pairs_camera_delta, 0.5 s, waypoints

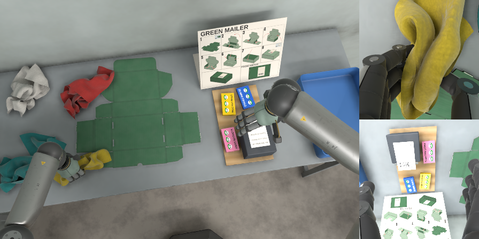R 260 11 1004, 0 32 95, -99 15 -5, 126, tips 0 -75 145, 23 74 147, 0 74 147, -23 74 147. L -413 199 1260, 0 32 95, -51 -81 27, 4, tips 0 14 142, 23 -7 145, 0 -8 145, -23 -7 145. Base. Camera 1302, 0 -32 -95

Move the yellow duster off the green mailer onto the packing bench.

R: position x=+0 y=+0 z=+0 rotation rx=+0.1 ry=-0.1 rz=+0.0 | L: position x=-18 y=-44 z=-81 rotation rx=+0.3 ry=+0.1 rz=+0.1 grip=-4 thumb thumb_x=+0 thumb_y=-5 thumb_z=-2 index index_x=+0 index_y=+3 index_z=-1 middle middle_x=+0 middle_y=+5 middle_z=-1 ring ring_x=+0 ring_y=+4 ring_z=-1 | base forward=+0 left=+0 turn_left=+0.0
